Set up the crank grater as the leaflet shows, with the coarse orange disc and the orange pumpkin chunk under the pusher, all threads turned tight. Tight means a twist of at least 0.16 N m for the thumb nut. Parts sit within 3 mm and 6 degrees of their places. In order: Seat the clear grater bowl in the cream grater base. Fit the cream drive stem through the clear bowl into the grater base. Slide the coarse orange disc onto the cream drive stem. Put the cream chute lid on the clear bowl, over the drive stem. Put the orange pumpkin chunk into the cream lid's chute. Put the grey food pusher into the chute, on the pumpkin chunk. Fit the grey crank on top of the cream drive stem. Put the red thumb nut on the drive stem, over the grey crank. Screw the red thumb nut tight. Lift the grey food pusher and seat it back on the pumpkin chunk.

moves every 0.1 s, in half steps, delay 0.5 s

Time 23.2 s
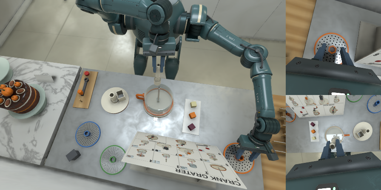C567 R510634334500594466400500501017e446595389 L608703252491584446402501518047e614649356

hold
hold
R496504488
R493506474502500500500e506506492
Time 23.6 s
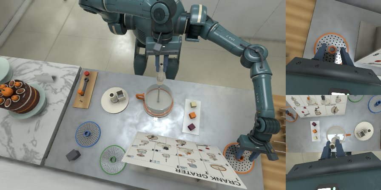C567 R512634334500594466400500501017e448595389 L608703252491584446402501518047e614649356

R493508472502502498500
R498506480502502498500
R498510490
R500514494
R500518498
R500520500
R498526502
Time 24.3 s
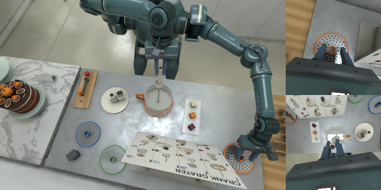C567 R511635330500594467400501502017e448596387 L608703252491584446402501518047e614649356

R500530500
R500532500
R500534500
R500536500
